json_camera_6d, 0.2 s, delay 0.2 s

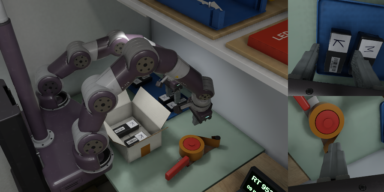R 207 99 1188, 4 56 83, -44 -73 51, 0. L 144 6 1498, 9 77 64, -53 -51 68, 58. Base. Camera 1027, -4 -78 -62
{"right": {"position": [0.207, 0.099, 1.188], "rotation": [-0.895, 0.387, -0.221, -0.444, -0.734, 0.514], "gripper": 0.000}, "left": {"position": [0.144, 0.006, 1.498], "rotation": [-0.845, 0.396, -0.360, -0.528, -0.507, 0.681], "gripper": 0.058}, "base": [0.000, 0.000, 0.000]}

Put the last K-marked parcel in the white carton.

{"right": {"position": [0.207, 0.099, 1.188], "rotation": [-0.895, 0.387, -0.222, -0.444, -0.734, 0.514], "gripper": 0.000}, "left": {"position": [0.151, 0.016, 1.515], "rotation": [-0.845, 0.404, -0.351, -0.526, -0.508, 0.682], "gripper": 0.058}, "base": [0.000, 0.000, 0.000]}
